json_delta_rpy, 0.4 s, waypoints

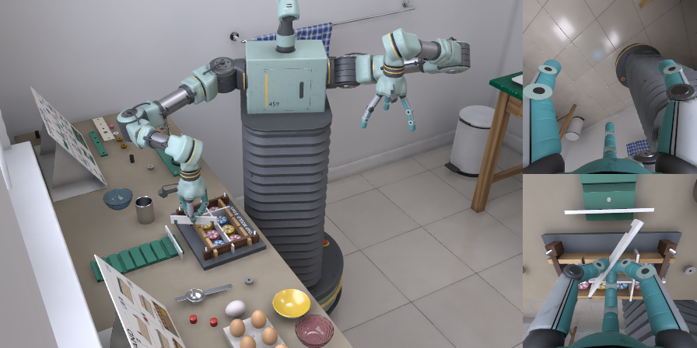R 479 -313 93, 3 0 -100, -99 11 -3, 1, tips 0 -9 147, 6 6 145, -5 6 145. L 358 289 354, 0 0 -100, 34 -94 0, 142, tips 0 82 147, 71 -41 147, -71 -41 147. Base. Camera 1874 -145 1200, -83 3 -56, 4 100 -1

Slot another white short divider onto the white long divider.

{"right": {"position": {"x": -31.3, "y": 63.6, "z": -3.5}, "rotation": {"roll": 0.1, "pitch": -0.8, "yaw": 30.3}, "grip": 0.09, "thumb": {"thumb_x": 0.0, "thumb_y": 20.3, "thumb_z": -12.0}, "index": {"index_x": -18.5, "index_y": -13.6, "index_z": -14.1}, "middle": {"middle_x": 18.8, "middle_y": -14.6, "middle_z": -16.0}}, "left": {"position": {"x": -0.2, "y": -0.3, "z": 0.1}, "rotation": {"roll": 0.0, "pitch": -0.1, "yaw": -0.3}}, "base": {"forward": -0.2, "left": 0.1, "turn_left": 0.0}}
